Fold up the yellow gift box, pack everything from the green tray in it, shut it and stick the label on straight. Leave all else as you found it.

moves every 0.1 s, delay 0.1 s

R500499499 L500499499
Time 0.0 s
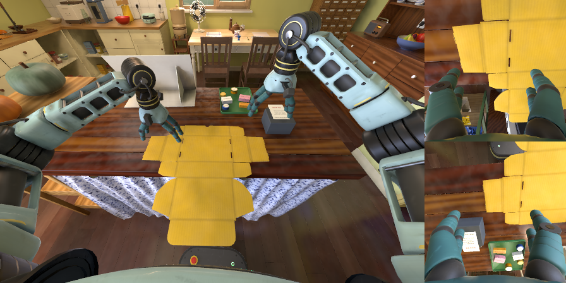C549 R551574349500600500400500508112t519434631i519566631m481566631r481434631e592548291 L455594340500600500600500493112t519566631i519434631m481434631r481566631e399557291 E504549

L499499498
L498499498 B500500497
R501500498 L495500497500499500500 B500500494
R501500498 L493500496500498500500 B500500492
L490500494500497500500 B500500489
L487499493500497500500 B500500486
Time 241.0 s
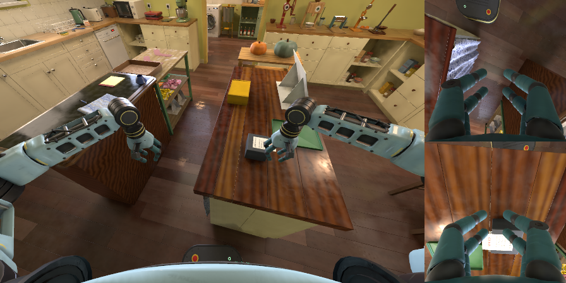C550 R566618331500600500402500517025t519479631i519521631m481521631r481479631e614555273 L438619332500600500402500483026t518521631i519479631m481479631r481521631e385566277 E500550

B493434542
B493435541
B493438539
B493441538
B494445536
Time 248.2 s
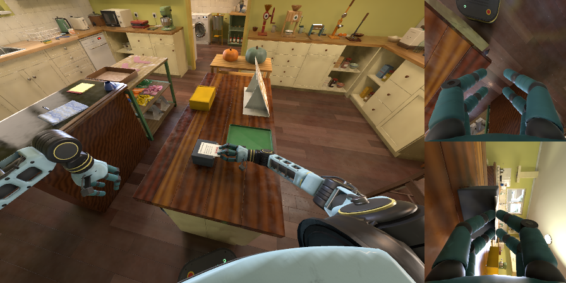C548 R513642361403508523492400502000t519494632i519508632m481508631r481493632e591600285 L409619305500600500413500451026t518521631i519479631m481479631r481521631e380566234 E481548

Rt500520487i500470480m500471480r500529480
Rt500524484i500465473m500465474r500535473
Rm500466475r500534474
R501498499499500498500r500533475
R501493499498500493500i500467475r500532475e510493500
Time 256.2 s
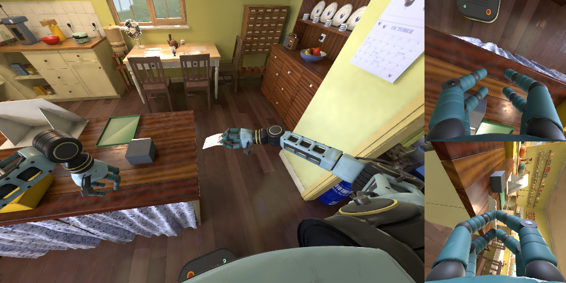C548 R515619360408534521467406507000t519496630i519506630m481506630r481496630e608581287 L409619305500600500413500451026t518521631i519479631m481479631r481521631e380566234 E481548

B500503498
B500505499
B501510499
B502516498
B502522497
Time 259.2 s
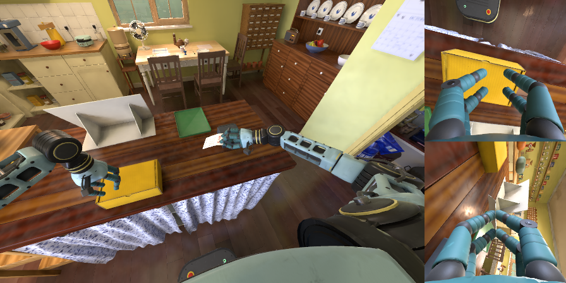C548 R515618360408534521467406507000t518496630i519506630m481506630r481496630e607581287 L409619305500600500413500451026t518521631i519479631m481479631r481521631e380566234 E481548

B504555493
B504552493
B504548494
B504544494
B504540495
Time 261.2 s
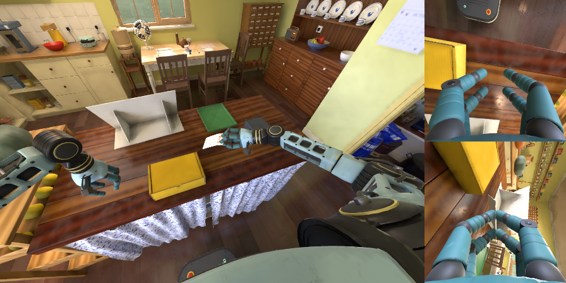C548 R515619360408534521467406507000t519496630i519506630m481506630r481496630e607581286 L409619305500600500413500452026t518521631i519479631m481479631r481521631e380566234 E481548

E571523
E580526
E565521
Rt500519488i500467473m500468474r500531474
Rt500518489
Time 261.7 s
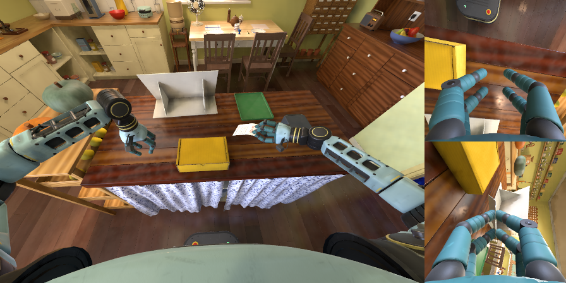C554 R555617351420534549471406517000t519496630i519506630m481506630r481496630e620579252 L437617332500600500402500481026t518521631i519479631m481479631r481521631e387564273 E499554

Ri500468474m500469475
Rt500517489i500469474m500470475r500530475
Ri500470475m500471476r500529475
Rt500516489i500471475
Ri500472476m500472476r500527476
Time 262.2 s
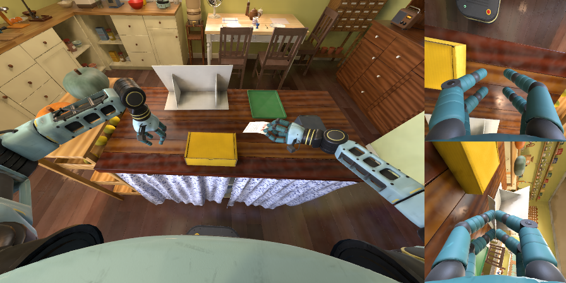C555 R562616348423534554472406519000t519495629i519505629m481506629r481496629e621579245 L443617336500600500401500487026t518521631i519479631m481479631r481521631e390564280 E503555

R490500496500505500500m500472477r500528477 L504499502500493500500t500498499i500503499m500504499r500496499
R471500492500514499500t500517490i500471477m500471478r500529477 L512499508500481500500t500493498i500511497m500512496r500489497
R462500489500518499500t500518491m500471479 L516499511500475500500t500497499i500504499m500505498r500495499
R466498489500516500500i500470478r500530479 L513499510500477500500t500492498i500511497m500512496r500489496
R472496492501511501500m500470479 L509499507501483500500t500502502i500496502m500495502r500504502
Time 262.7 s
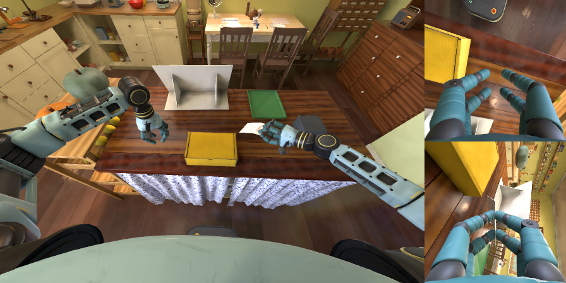C555 R555617346430535563473406523000t519495628i519505628m481505628r481495628e622577244 L446617338500600499404500470016t518517630i519485629m481486629r481515630e393565284 E503555

R478496493501509502500t500519490i500469477r500531478 L507499505501487500500r500505502
R480497493501508502500 L507499505501489500500t500505502m500492503
R486498494500508501500m500469478e501465529 L507499505500489500500
R487501494499509499500 L507499505500488500500
R476501492499514499500i500468476r500531477 L511499508500481500500
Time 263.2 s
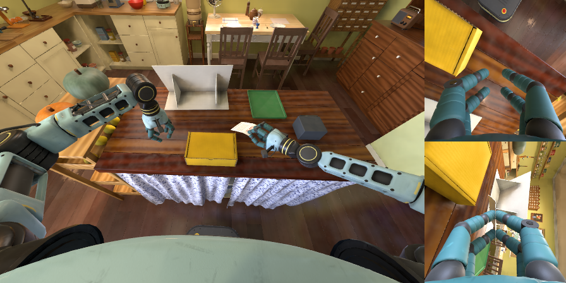C555 R545615344440532573480405525000t519495629i519505629m481506628r481496628e624564253 L450617341500600500413500450021t518519631i519482631m481482631r481518631e396566287 E503555

R462501489499520499500t499520490i500467476m500468477r500532477 L516498512501473500500
R450502485499524498500 L521498515501466500500
R445503484498526498500 L523498517501463500500
R443503483498527499500 L523498518500462499500
R442501483499528499500e428551547 L523498517501462500500e525500517
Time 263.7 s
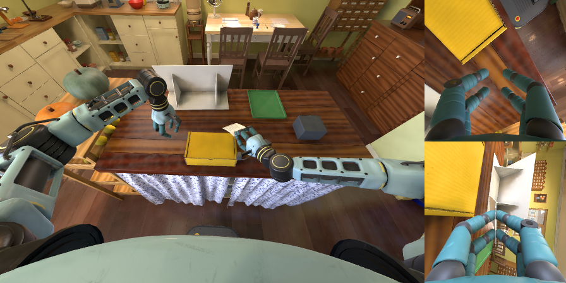C555 R529616341464533587487406530000t519496630i519506629m481506629r481496629e615565271 L457616347500600499441499419022t518519631i519481631m481482631r481518631e404568293 E503555

R441499483500528500500e418563530 L523498517501462500500
R442498483500527500500e412568512 L522498516501463500500
R458498486500521501500e431552500 L517498511501473500500
R477499491e460529496 L509499505501485500500
hold
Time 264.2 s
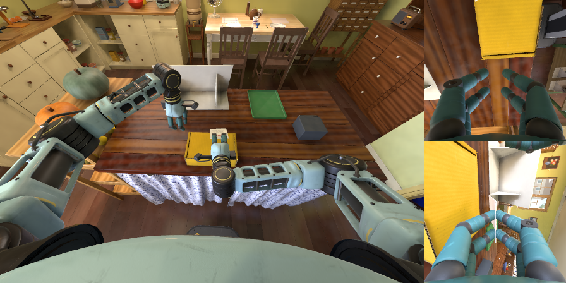C555 R507616335500534594499406534000t519496630i519506630m481506629r481496629e583589283 L467616354500600499492499400022t518519631i519481631m481482631r481518631e416568299 E503555

R499500498500501501500
hold
L501499499
R500507499e501506495
R500516499e501512488 L501499499
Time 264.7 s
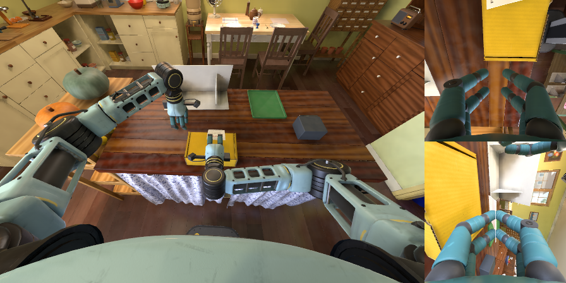C555 R505616334504534594501406534000t519496630i519506630m481506629r481496629e579592283 L468616355500600500497500400022t518519631i519481631m481482631r481518631e416568299 E503555

R501523499e501517483 L516502497
R501525498500499500500t500520488i500466474e500518481 L534505496
R502523497497499500500e501516482 L549507495
R502519495493499500500e501513485 L555508496
R501516494490500501500e500511487 L557508495
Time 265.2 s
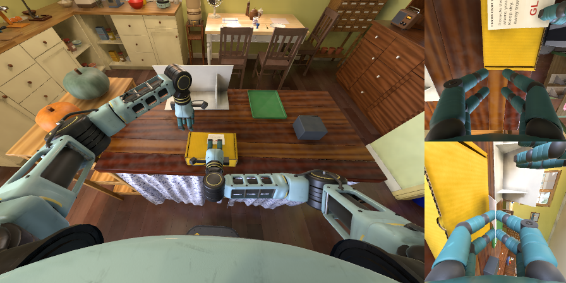C555 R505625334503535594501406535000t519496630i519506630m481506629r481496629e579599276 L477617355500600500496500400022t518519631i519481631m481482631r481518631e423569301 E503555

R500514494488500501500e499511486 L556508495
R500514495485500501500e497511486 L552512494
R500512496483500500500e496511486 L547519494
R500509497486500500500e496508491 L534529494
Re497504495 L519537494
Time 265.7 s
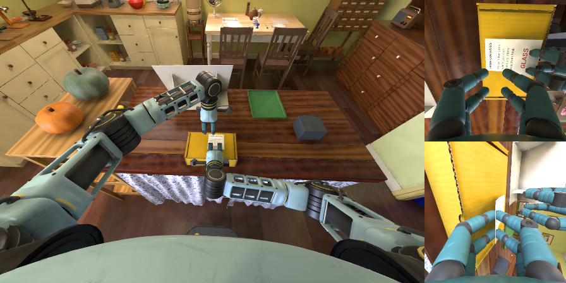C555 R505632332503553585502415553000t519496630i519506630m481506629r481496629e578604270 L501623353500600499496499400022t518519631i519481631m481481631r481519631e442570304 E503555

L506533495
L501523497
L499515498
L499511498
L499507499
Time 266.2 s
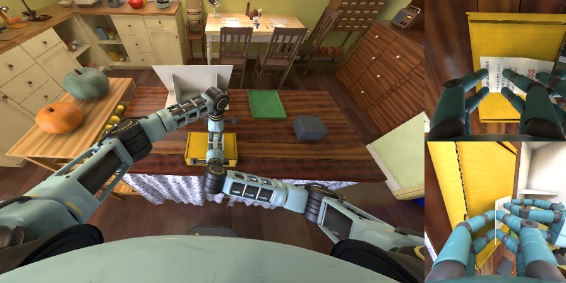C555 R505634332503559581502419559000t519496630i519506630m481506629r481496629e577605268 L506635351500600500496500400022t518519631i519481631m481481631r481519631e447575302 E503555

L499505499
Lr500501500
Lm500499500
hold
hold
